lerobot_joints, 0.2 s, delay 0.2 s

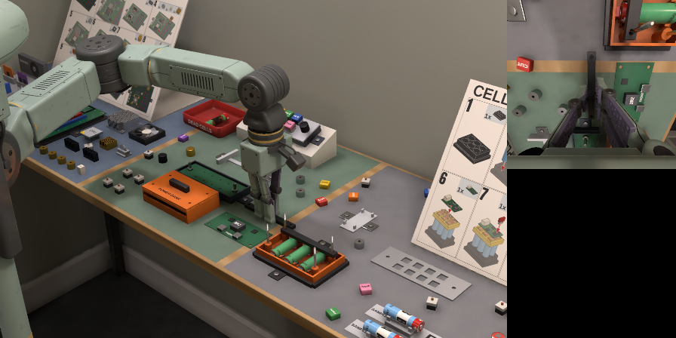R joints -4 94 86 105 86 93 8, 551 -368 19, 0 0 -100, -94 33 0, 11. Torso joints 563. Base. Camera -648 -953 856, 78 40 -49, 43 -90 -5
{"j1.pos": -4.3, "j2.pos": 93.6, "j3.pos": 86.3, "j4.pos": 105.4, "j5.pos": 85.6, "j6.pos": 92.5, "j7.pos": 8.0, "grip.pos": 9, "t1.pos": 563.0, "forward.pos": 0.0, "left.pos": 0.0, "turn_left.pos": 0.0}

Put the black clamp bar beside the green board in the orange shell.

{"j1.pos": -4.3, "j2.pos": 94.7, "j3.pos": 85.0, "j4.pos": 105.1, "j5.pos": 84.1, "j6.pos": 93.5, "j7.pos": 8.0, "grip.pos": 0, "t1.pos": 563.1, "forward.pos": 0.0, "left.pos": 0.0, "turn_left.pos": 0.0}
